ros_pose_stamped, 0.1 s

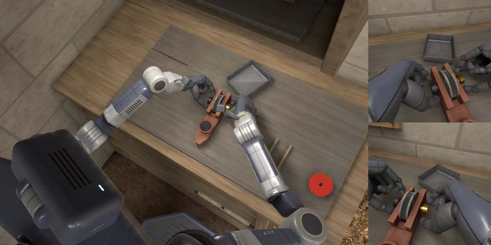R 578 15 59, 0 57 -82, 100 5 4, 21, tips 15 22 124, 15 72 125, 6 43 74, -10 40 66, -22 39 59. L 574 101 61, -6 -57 -82, -99 -6 11, 24, tips 15 -20 125, 15 -74 126, 7 -44 74, -10 -40 66, -21 -39 59. Base. Camera 96 -312 1165, 28 35 -89, 56 -82 -14
right_pose: {position: {x: 0.5779, y: 0.0154, z: 0.0592}, orientation: {x: -0.653, y: -0.696, z: -0.220, w: 0.203}}
right_gripper: {position: 0.0209}
right_thumb: {thumb_x: 0.0146, thumb_y: 0.0217, thumb_z: 0.1244}
right_index: {index_x: 0.0152, index_y: 0.0717, index_z: 0.1250}
right_middle: {middle_x: 0.0063, middle_y: 0.0435, middle_z: 0.0741}
right_ring: {ring_x: -0.0095, ring_y: 0.0404, ring_z: 0.0657}
right_little: {little_x: -0.0217, little_y: 0.0387, little_z: 0.0593}
left_pose: {position: {x: 0.5735, y: 0.1013, z: 0.0610}, orientation: {x: 0.705, y: -0.641, z: 0.180, w: 0.243}}
left_gripper: {position: 0.0238}
left_thumb: {thumb_x: 0.0151, thumb_y: -0.0198, thumb_z: 0.1247}
left_index: {index_x: 0.0152, index_y: -0.0736, index_z: 0.1256}
left_middle: {middle_x: 0.0065, middle_y: -0.0436, middle_z: 0.0742}
left_ring: {ring_x: -0.0097, ring_y: -0.0405, ring_z: 0.0659}
left_little: {little_x: -0.0215, little_y: -0.0393, little_z: 0.0594}
base: {forward: 0.0000, left: 0.0000, turn_left: 0.000}

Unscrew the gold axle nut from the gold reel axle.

right_pose: {position: {x: 0.5798, y: 0.0159, z: 0.0600}, orientation: {x: -0.674, y: -0.665, z: -0.114, w: 0.301}}
right_gripper: {position: 0.0207}
right_thumb: {thumb_x: 0.0148, thumb_y: 0.0216, thumb_z: 0.1244}
right_index: {index_x: 0.0152, index_y: 0.0713, index_z: 0.1250}
right_middle: {middle_x: 0.0060, middle_y: 0.0430, middle_z: 0.0744}
right_ring: {ring_x: -0.0096, ring_y: 0.0405, ring_z: 0.0653}
right_little: {little_x: -0.0216, little_y: 0.0389, little_z: 0.0589}
left_pose: {position: {x: 0.5716, y: 0.1009, z: 0.0605}, orientation: {x: 0.675, y: -0.668, z: 0.279, w: 0.141}}
left_gripper: {position: 0.0236}
left_thumb: {thumb_x: 0.0152, thumb_y: -0.0190, thumb_z: 0.1248}
left_index: {index_x: 0.0152, index_y: -0.0734, index_z: 0.1255}
left_middle: {middle_x: 0.0065, middle_y: -0.0437, middle_z: 0.0743}
left_ring: {ring_x: -0.0097, ring_y: -0.0402, ring_z: 0.0654}
left_little: {little_x: -0.0213, little_y: -0.0393, little_z: 0.0595}
base: {forward: 0.0001, left: 0.0000, turn_left: 0.000}
